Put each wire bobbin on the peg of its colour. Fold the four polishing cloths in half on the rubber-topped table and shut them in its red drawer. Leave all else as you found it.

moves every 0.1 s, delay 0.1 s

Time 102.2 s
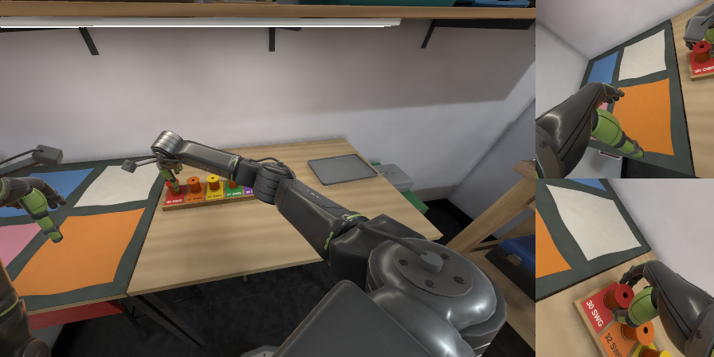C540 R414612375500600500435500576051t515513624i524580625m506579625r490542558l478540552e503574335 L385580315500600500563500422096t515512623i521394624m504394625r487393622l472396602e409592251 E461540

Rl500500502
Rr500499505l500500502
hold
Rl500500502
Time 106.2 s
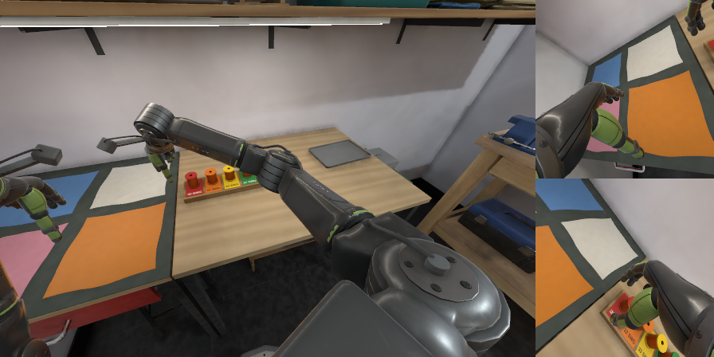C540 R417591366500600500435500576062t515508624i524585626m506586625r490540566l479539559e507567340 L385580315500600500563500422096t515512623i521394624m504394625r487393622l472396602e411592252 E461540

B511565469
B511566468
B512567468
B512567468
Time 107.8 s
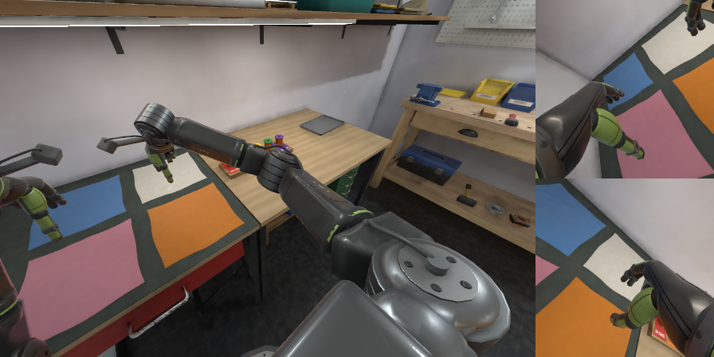C540 R418591366501600500435500576062t515508624i524585626m506586625r490540566l479539559e508568339 L385580315500600500563500422096t515512623i521394624m504394625r487393622l472396602e411592252 E461540

B503518491
B502511494
hold
hold
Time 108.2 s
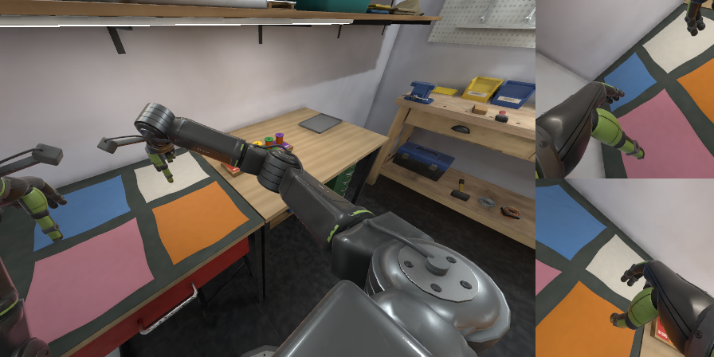C540 R418591366501600500435500576062t515508624i524585626m506586625r490540566l479539559e507568338 L385580315500600500563500422096t515512623i521394624m504394625r487393622l472396602e410592252 E461540

hold
hold
hold
hold
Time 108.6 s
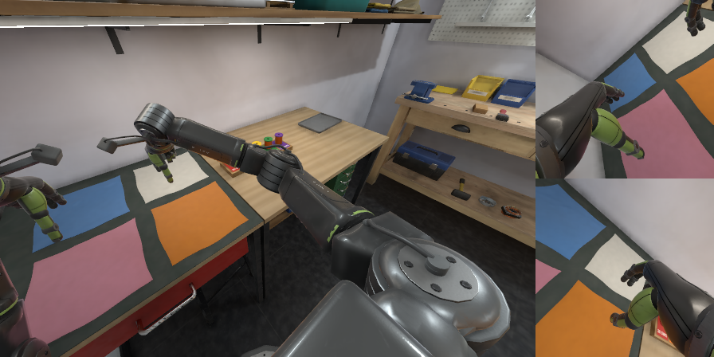C540 R418591366500600500435500576062t515508624i524585626m506586625r490540566l479539559e506568338 L385580314500600500563500422096t515512623i521394624m504394625r487393622l472396602e408592251 E461540

hold
hold
E501500
E516504
E545510
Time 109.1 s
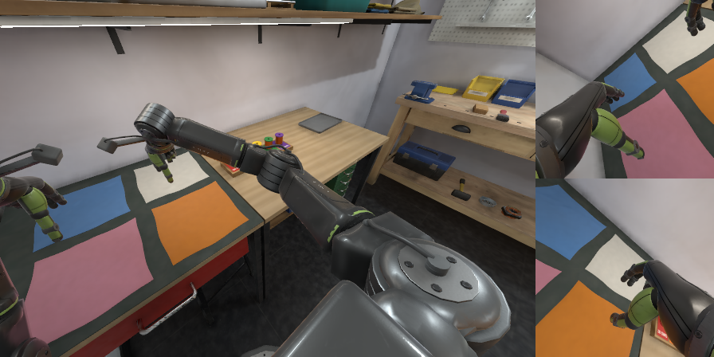C540 R418591366500600500435500576062t515508624i524585626m506586625r490540566l479539559e507567338 L385580315500600500562500422096t515512623i521394624m504394625r487393622l472396602e409592252 E461540

E579517
E605523
E614525
E604523
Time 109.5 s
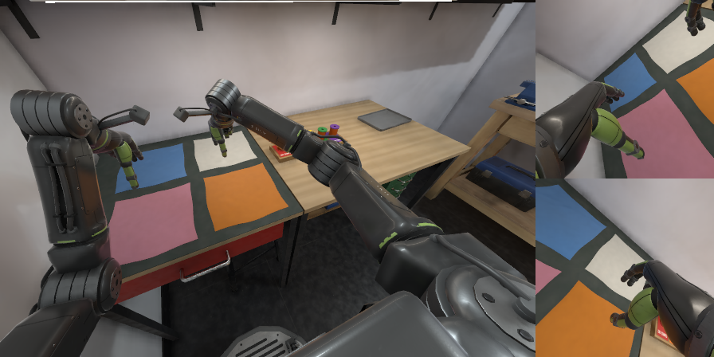C544 R469590386500600500464500593062t515508624i524585626m506586625r490540566l479539559e543566330 L421578349500600500532500405096t515512623i521394624m504394625r487393622l472396602e422591281 E481544

E577517
hold
hold
hold
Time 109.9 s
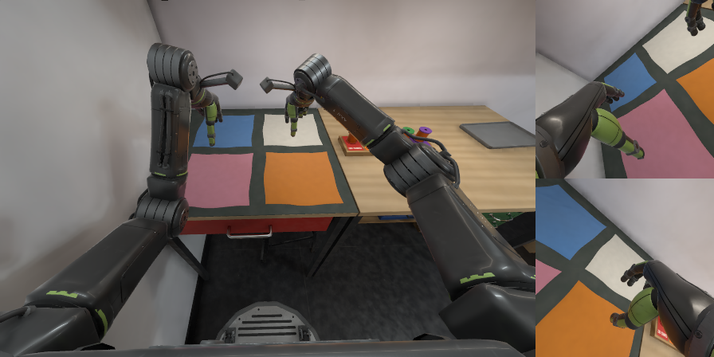C549 R520588388501600500496500600062t515508624i524585626m506586625r490540566l479539559e572565312 L462577368500600500501500400096t515512623i521394624m504394625r487393622l472396602e442589304 E499549

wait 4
Ri499501500
Rt500496501i499505501m500503501r500499504l500500501
Rt500489501i498509501m500509501r500499521l501497511
Rt500483499i498516499m499516500r498522548l499507536
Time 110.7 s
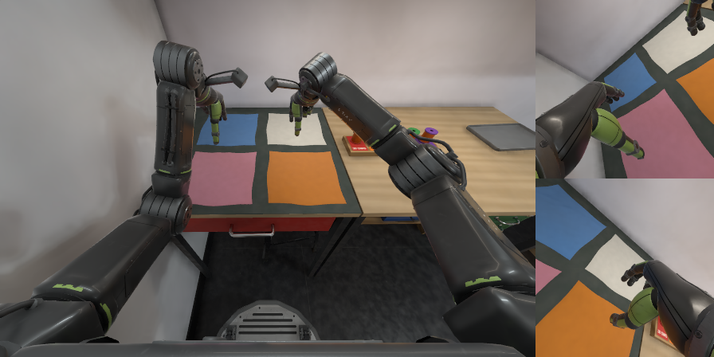C549 R522588388501600500497500600067t515506625i523589626m506587626r490539568l479539560e573565311 L464577369500600500500500400096t515512623i521394624m504394625r487393622l472396602e443589305 E500549

Rt501484498i498515498m498517499r497553552l495538547
Rm498512499r497565533l491565531
Rr500542509l494552511
Rr501517498l499527497
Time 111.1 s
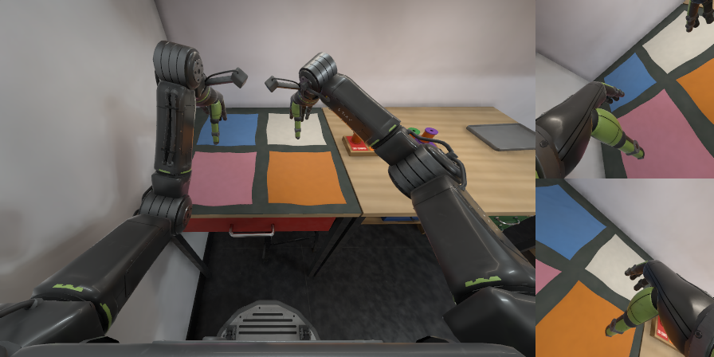C549 R522588388501600500497500600096t515488623i521605624m504605625r487594624l473585609e573565311 L464577369500600500500500400096t515512623i521394624m504394625r487393622l472396602e443589305 E500549

Rr500508498l501509496
R501499498r500507499l500507496 L501499499
R502500497 L502500499e497500500
R506501496500499500500t500502500i500496501r500497500l499502499 L506503498500502500500t500497501i500501500m500501500r500505500l500503502e494500500
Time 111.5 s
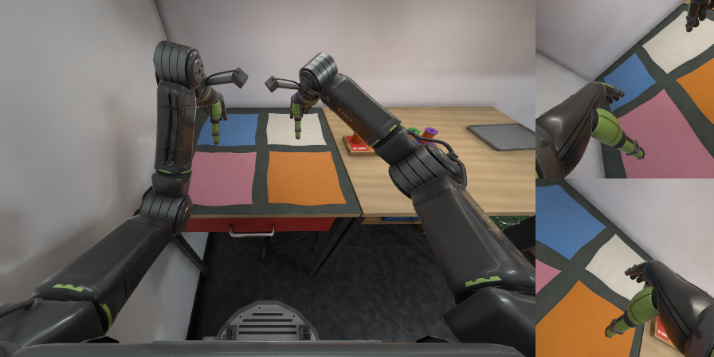C549 R522588388501600500497500600096t515488623i521606624m504606625r488606622l473600604e573565311 L464577369500600500500500400096t515512623i521394624m504394625r487393622l472396602e443589305 E500549

R511503493500497500500t500508502i500493502m500498500 L512506497500503500500t500487503i500507502m500504500e493501499
R515504490500497500500t499508501i500492501m500495500r500495500l500497502 L517509497500503500500t500495501i500506501m500505500r500505500l500503502e494502498
R518505488500496500500i500495500r500495500 L520511497500504500500t500495500i500506500m500505500r500505500l500504502e495503498
R519506487500496500500t500505500i500497500m500489500r500495500l500496502 L521511497500505500500t500499499i500504500m500510500r500505500e496502499
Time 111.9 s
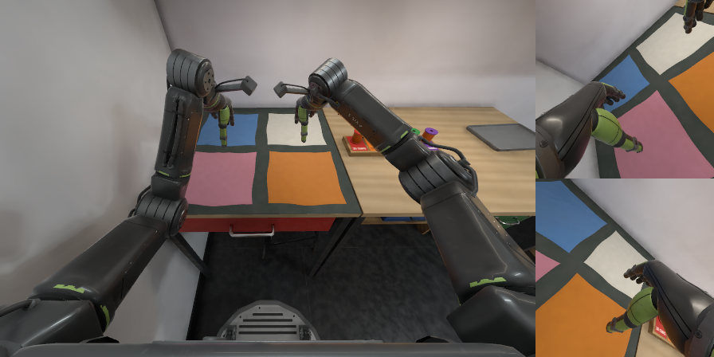C549 R527590385501600500493500600090t515495625i521597626m504603625r488602622l472599605e578567309 L470581368500600500495500400090t515504625i521401626m504398625r488399622l472399604e440590304 E500549

R520506488500496500500t500504500i500497500m500495500r500495500 L521511496500505499500t500497500i500504500m500505500r500505500l500503502e496502499
R519505488500496500500t500505500i500496500m500488500r500490500l500493503 L521511496500504499500t500496500i500506500m500511500r500505500l501507503e496501499
R519505488500496501500t500505500m500495500r500495500l500496502 L521512497500504500500t500495500m500505500r500505500l501508503e496500500
R519506488500496500500t500510500i500490500m500489500r500489500l500491502 L520512497500505500500t500489500i500511500m500511500r500512500l500510503e496499500
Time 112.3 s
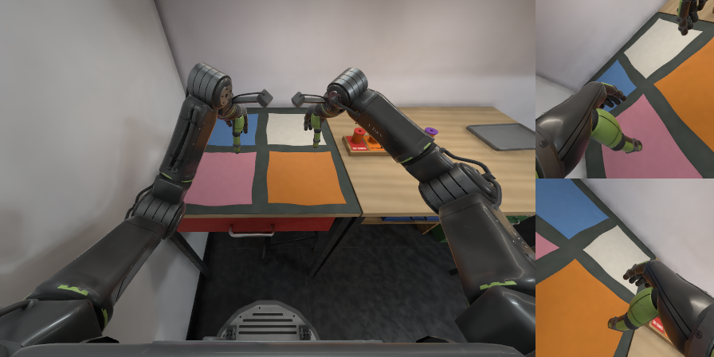C549 R536593379500600500487500599077t515501624i521593626m504592625r488593622l472594608e588570304 L480586367500600500488500401078t515501625i521407625m504408625r488405622l472406607e438591304 E500549

R519506488500496500500t500505500i500498500m500501500r500496500l500497501 L520511497500505499500t500490500i500505500m500505500r500505500l500506501e497498501
R518505488500496500500i500498500m500497500l500497500 L520511497500505499500t500489500i500511500m500510500r500512500l499502500e497497501
R519506488499496500500t500504500i500491500m500495500r500495500l500500499 L520512497500504500500t500497500i500505500m500505500r500505500l499498499e498497502
R518506487499496500500t500511500m500488500r500488500l500493499 L520511497500504500500t500491500i500511500m500510500r500511500l499504498e499496502
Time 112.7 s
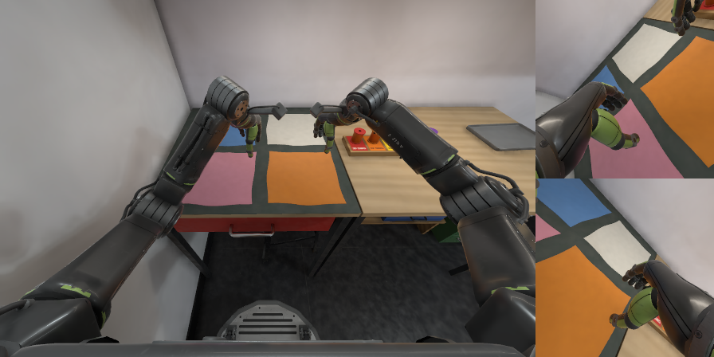C549 R544596375500600501480500598067t515507624i521589626m504588626r488587622l473586610e597573298 L489592366500600500481500402057t515489625i521417625m504417625r488416622l473417611e437590304 E500549

R516507488500497500500t500511500i500490500m500488500l499494499 L520512497500504499500i500503500m500502500r500505500e499496502
R513508489500498500500t500501500i500500499m500499500r500495500 L518513497500503499500t500499500i500503500m500503500r500503500l500498499e498496502
R509510489500498500500t500507499i500495499m500498499r500497500l499497499 L515515497500502499500t500497500i500503500m500504500r500503500l500500499e497497501
R505512490t500503500i500495500m500496500r500498500l500497500 L513516498t500497500i500503500m500502500r500504500l500504500e499499500
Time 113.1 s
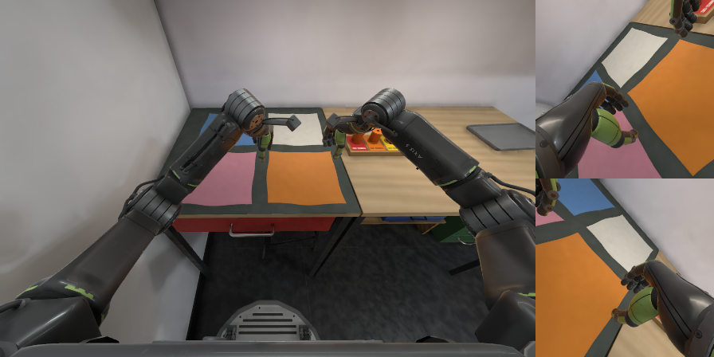C549 R551600370500600500476500597049t515515625i521579625m504578626r488576622l472579609e604574291 L498598365500600500476500403046t515484625i521423626m504422625r488423622l472418610e436588305 E500549

R502513491i500495500m500495500 L512517498t501485498i500508499m500503499
R501514491t500503500i500497500m500495500r500498500l500498500 L511518497t500499500i500501500m500501500l500504500
R501514491t500505500i500498500m500499500 L510517497t500492498i500506499m500505499r500501500
R501513493t500502500m500499500 L508516498t499504500i500499500m500502500
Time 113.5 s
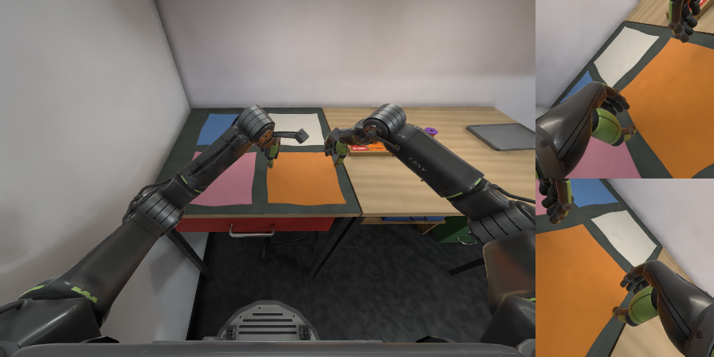C549 R553607366500600500476500597038t515520624i521573625m504573625r488574622l472575609e607577287 L503606365500600500475500403034t516476624i521428625m504426625r488426622l473424610e437590304 E500549

R500513495t500506499i500497500m500498500 L505515499
R500513498t500499500i500499500m500499500 L501514499
R499514499i500501500 L499514499t500502501
R499513499i500501500 L499513499
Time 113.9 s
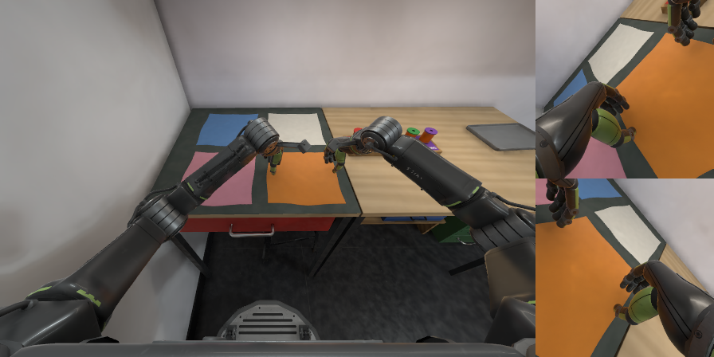C549 R553613365500600500475500597032t515524624i521571625m504572625r488573622l472575609e608579284 L506612365500600500475500403035t515478624i521428625m504428625r488427622l473425610e438593303 E500549

R499511499 L499511499
R499509499 L499509499
R499505499 L499506499
R499502499
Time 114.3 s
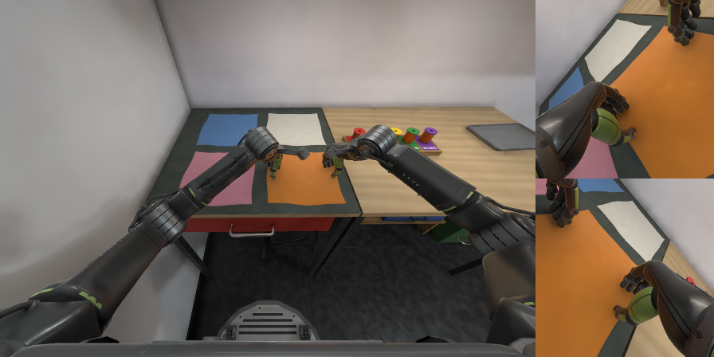C549 R553618365500600500476500597035t515522624i521572625m504572625r488573622l472575609e608581283 L506618365500600500475500403036t515479625i521428625m504428625r488427622l473425610e438595301 E500549

hold
hold
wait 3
L499498498
hold
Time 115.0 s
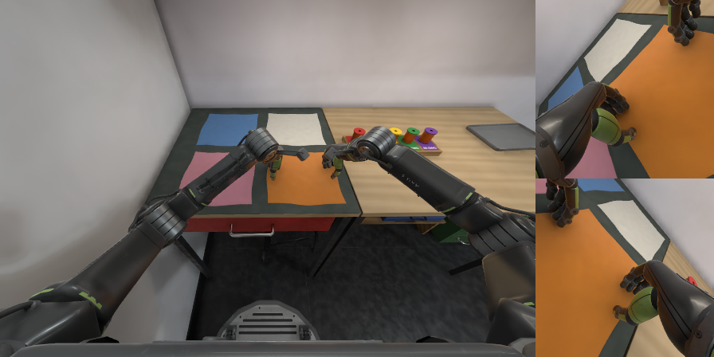C549 R553619365500600500476500597035t515522624i521572625m504572625r488573622l472575609e608582283 L505619365500600500475500403036t515479625i521428625m504428625r488427622l473425610e438596301 E500549

L498498499
hold
hold
L500499499
L500500499
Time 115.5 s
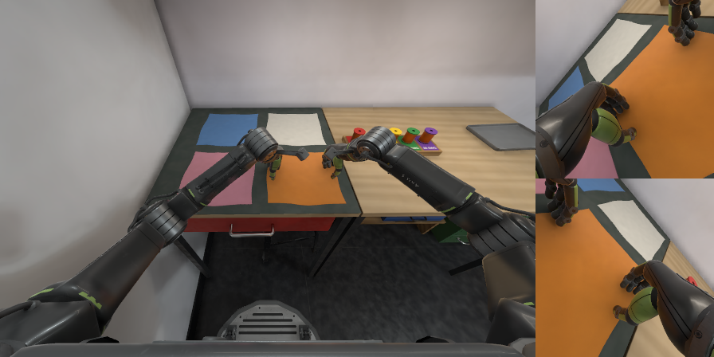C549 R553619365500600500476500597035t515522624i521572625m504572625r488573622l472575609e608582283 L505618364500600500475500403036t515479625i521428625m504428625r488427622l473425610e438596301 E500549

R499500499 L499501499
R499501499 L499502499
R499501499 L499502499
R499501499 L499502499
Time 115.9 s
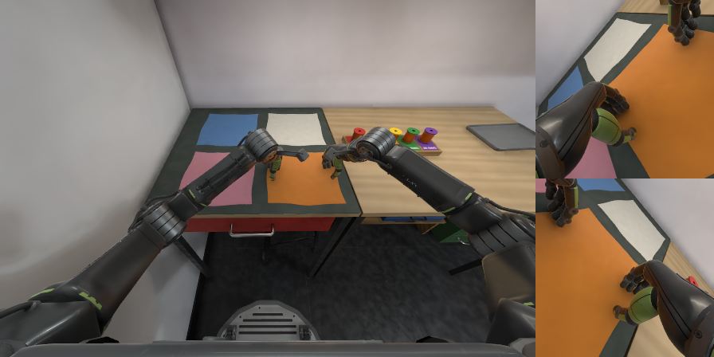C549 R553619365500600500476500597035t515522624i521572625m504572625r488573622l472575609e608582283 L505619365500600500475500403036t515479625i521428625m504428625r488427622l473425610e438596301 E500549

R499501499 L499502499
R499501499 L499502499
hold
L499501499m500500501
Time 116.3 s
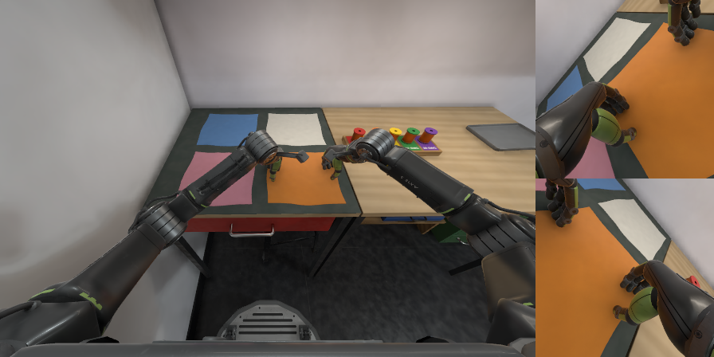C549 R553621365500600500476500597035t515522624i521572625m504572625r488573622l472575609e608582283 L505620365500600500475500403036t515479625i521428625m504428625r488427622l473425610e438597300 E500549

hold
Li500500501
hold
Lm500499500
Li500499500
hold
R499499500
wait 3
R499500499501500500500 L499501498501500500500
R499501499502500501500 L499501498502500500500
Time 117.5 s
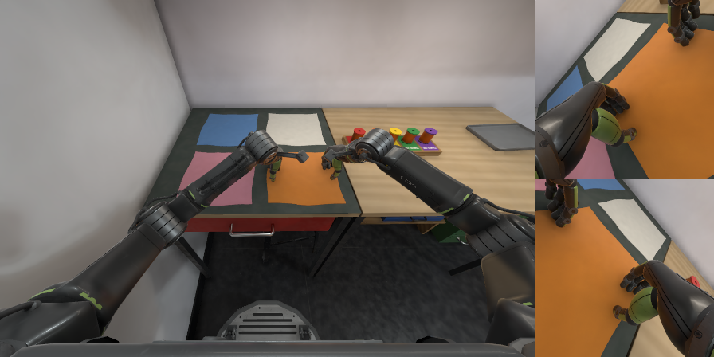C549 R553621365500600500476500597035t515522624i521572625m504572625r488573622l472575609e608582283 L505620365501600501475501403036t515479625i521428625m504428625r488427622l473425610e438597300 E500549

R499500498502500501500 Li501499500
Lt501499499
hold
Rt500499500 Li500501500
Li499501500
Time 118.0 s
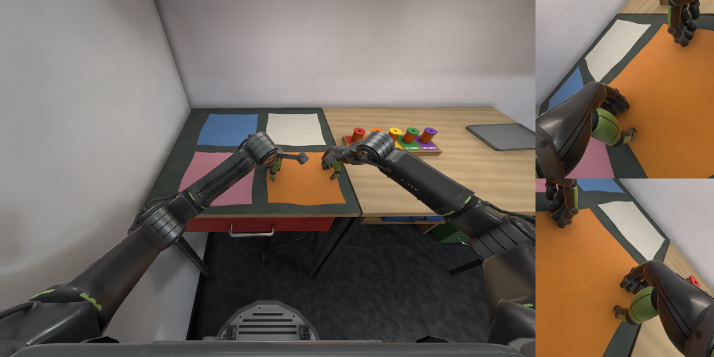C549 R553621365499600502476497597035t515522624i521572625m504572625r488573622l472575609e609583282 L505620365500600502475502403037t515479624i522427625m504428625r488427622l473425610e437597300 E500549

Lr500504500l500503500
R500500500 Lt500496500i499503500m500501500r500506500l500506500
Lt501491499i500505499m500502499
R499500499 L499501499500500500500t501490499i500506499m500503500
Lt500494499r500502500l500502500
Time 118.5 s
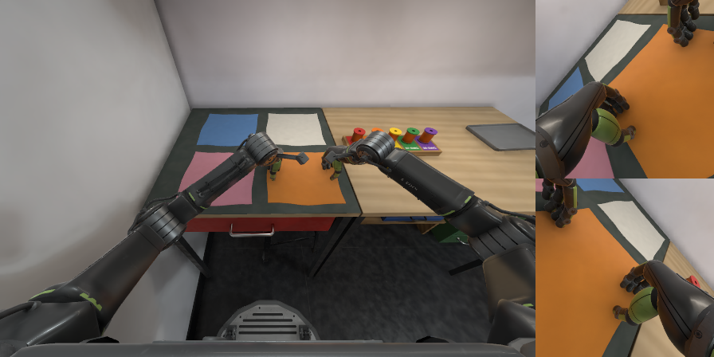C549 R553621365499600502476498597036t515521624i521572625m504572625r488573622l472575609e609583282 L505620365501600502475502403030t515474623i521429625m504429625r488432622l473430610e437597300 E500549

Lt500498500i500503500m500502500r500502500l500502500
Lt500501500r500503500l500503500
Lt500502501
Rt500503500i500498500m500499500r500494500l500494500 Lr500501500
Rt501510498i500495499m500497499 Lt500503501i500498500r500498500l500498500
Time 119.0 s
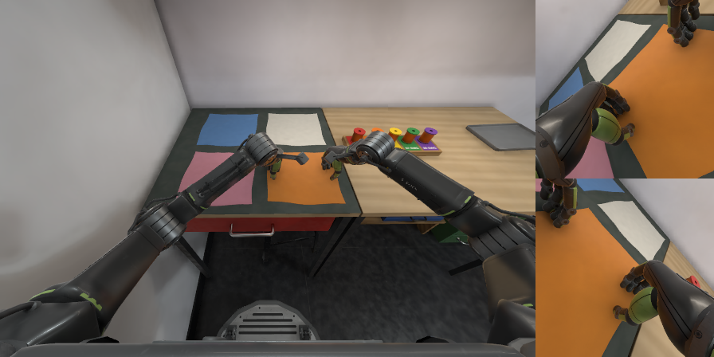C549 R553621365499600502476498597035t515521624i521572625m504572625r488573622l472575609e609583282 L505620365501600503475503403025t516471623i521433625m504430625r488435622l472433610e437597300 E500549

Rt500505500i500498500m500499500 Lt499505501i500497501m500499501r500494500l500494500
Rt501512498i500494499m500497499r500497500l500497500 Lr500494500l500494500
Rt500501500i500499500m500499500r500498500 Lt499504501i500499500m500501500r500498500l500498500
Rt501512497i500494499m500496499r500498500l500498500 Lm500502500
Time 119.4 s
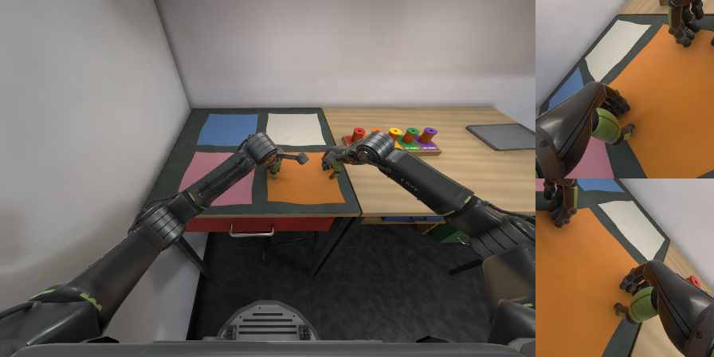C549 R553621365499600502476498597025t515529623i521567625m504569625r488567622l472568609e609583282 L505620365501600502475503403027t515473624i521432625m504430625r488430622l472428610e437597300 E500549

Rt500499500i500501500m500500501r500498500 Lt500497500i500503500m500501500r500507500l500506500
Rt501511498i500495499m500498500 Lt501488497i500508498m500503499
Rt501518494i500490497m500495498r500498500l500498500 Lt502478493i500513497m500506498
Rt502520493i499488497m500494498 Lt502477493i500512497m500507498r500502500l500503500
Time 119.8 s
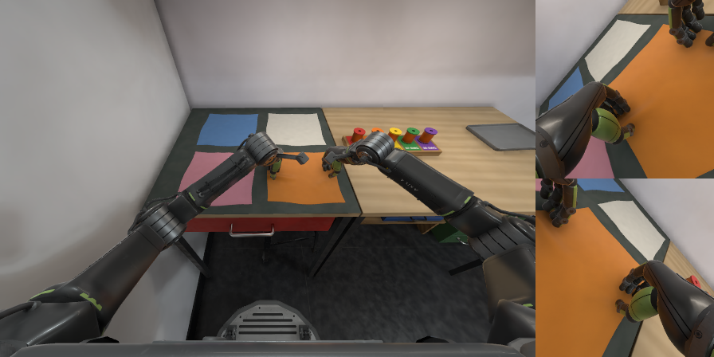C549 R553621365499600502476497597015t516535622i521564624m504567625r488564622l472567609e609583282 L505620365500600502475502403018t516468623i521437624m504431625r488436622l472434610e437597300 E500549

Rt502518492i499489497m500493498r500497500l500497500 Lt502480492i499510497m500508498r500502500
Rt501507498i500495499m500496500r500497500l501497500 Lt501488495r500503500l500503500
Rt499486506i501506502m500504502 Lt501487494i499511496m500506498r500503500l500503500
Rt499493504i500501501m500502502r500501500l501500500 Lt501489495i500510497m500505499r500503500l500503500
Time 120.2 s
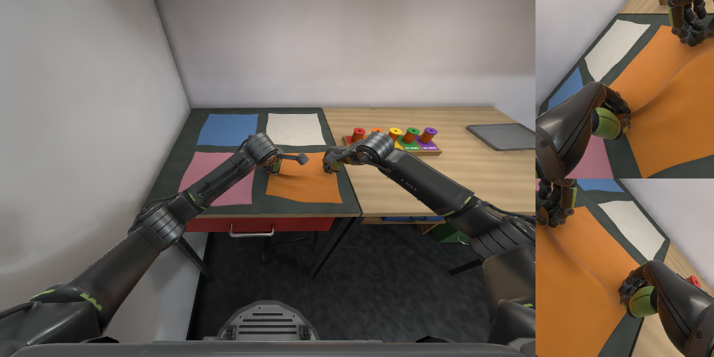C549 R553621365499600502476497597000t516549618i521558623m504560623r488561622l472563609e609583282 L505621364501600502475502403001t516455619i520441624m504437624r488439622l472437610e437597300 E500549

Rt499489505i500504502m500503502r499500500l500500499 Lt502485493i500513496m500506499l500503500
Rt500503499i500498500m500498500r500498500l500498500 Lt502484492i500514495m500507498r500502500
Rt500497501i500502500m500500501r500497500 Lt502484493i499514495r500502500l500502500
Rt501507498i500496499m500498499r500497500l500497500 Lt501487494i499512496m501505498r500502500
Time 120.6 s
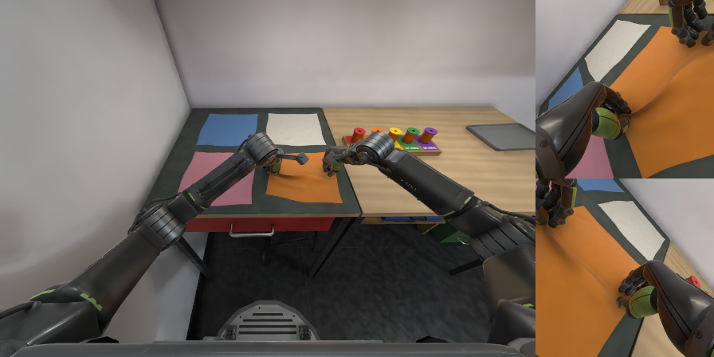C549 R553621365499600502476497597006t516540622i521560625m504562625r487560622l473562609e609583282 L505620365501600502475502403000t517455620i521441624m504439624r488442622l472440610e437597300 E500549

Rt501515494i500492497m500496498 Lt502483492i499515495m501506498l500502500
Rt503526488i499486495m500492497 Lt502482491i500516494m501507498r500501500
Rt503521489i499488496 Lt502481491i499517494r500501500
Ri499488496r500499500l500499500 Lt502480490m500508497r500502500l501501500
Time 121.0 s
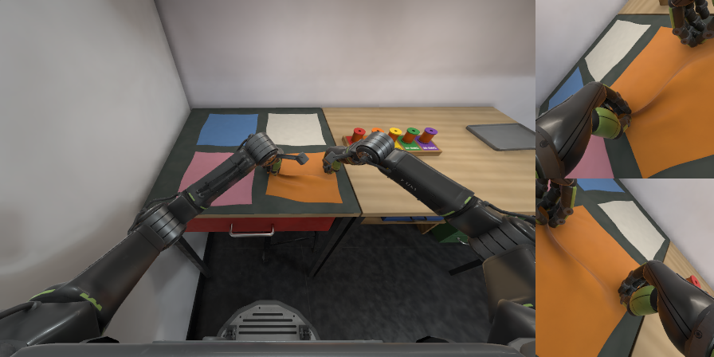C549 R553621365499600502476497597000t515550619i521557624m504557623r487558622l473560609e609583282 L505620365501600502475502403000t517455620i522441625m504440624r488443622l472442610e437597300 E500549

Rt500486506i500500502m500500503 Li498518493
Rt500486505m500502502 Lt502479489m500508497l500502500
Rt501500501i500495499m500500501r500497500l500497500 Lr500501500
Rt500494502i501499500m500500501r500499500l500500501 Li501519493
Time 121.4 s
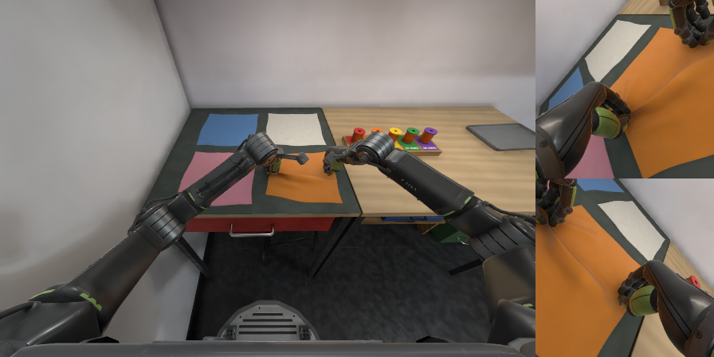C549 R553621365499600502476497597001t515541623i521557626m504557625r487557622l472559609e609583282 L505620365501600502475503403000t516454620i519440625m504441624r488445622l472443610e437597300 E500549

Rt500501502i500495500m500496501r500494500l500496500
Rr500494500l500495500 Lt503479489
Rt500503501i500495500m500495500l500494500 Lm501508497r500501500
Rt500505500i500494499m500493499r500495500l500495500 Li498519492l500501500
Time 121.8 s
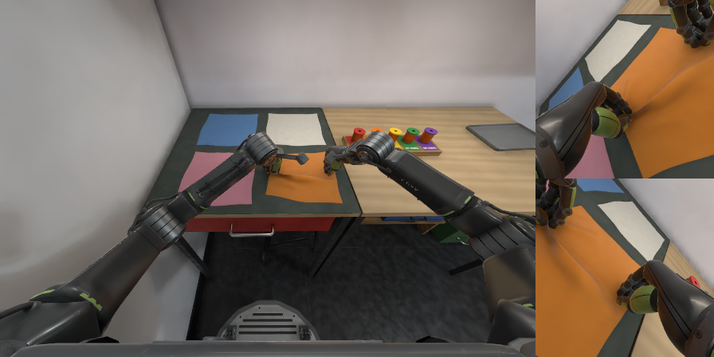C549 R553621365499600503476497597000t515542625i521554626m504555626r487551622l472554609e609583282 L505620365501600502475503403000t517455621i522441625m504442624r488446622l472444610e437597300 E500549

Rt500506499i500493498l500496500
Rt500504499i500496499m500499500 Lt502478489
Rt501517494i499489496m501495498
Rt503529488i498483493m501492496 Li501520492
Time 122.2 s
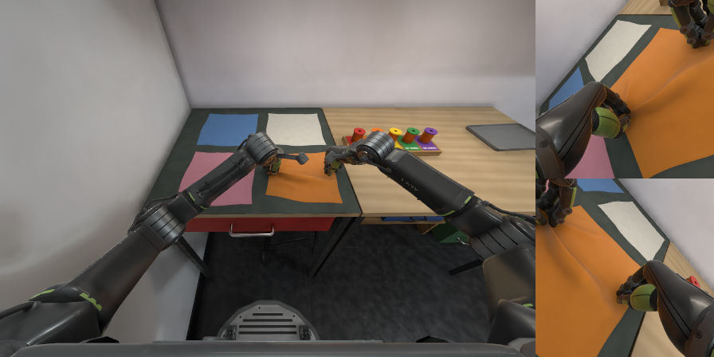C549 R553621365499600503475497597000t515543625i522552626m504550626r487547622l472550609e609583282 L505620365501600503475503403000t516455621i519440625m504443624r488447622l472445610e437597300 E500549

Rt505538481i497478489m501489494
Lt503478488r500501500
hold
hold
